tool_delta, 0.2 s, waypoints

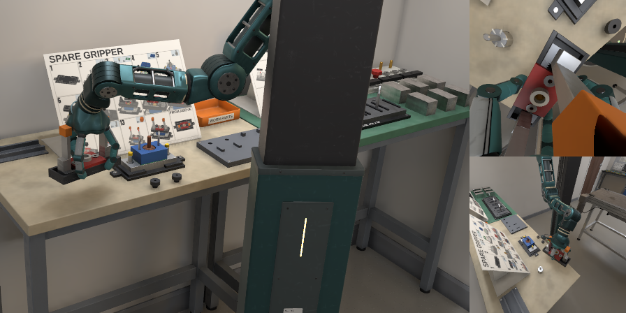R -290 729 1459, 1 100 0, 76 -1 -65, 72, tips 0 -47 155, 38 22 155, -36 21 154. Base. Camera 821, 3 42 91, 100 -8 0

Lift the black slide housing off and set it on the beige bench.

R500499535501499500485t500530493i483490495m514491497 B500500500
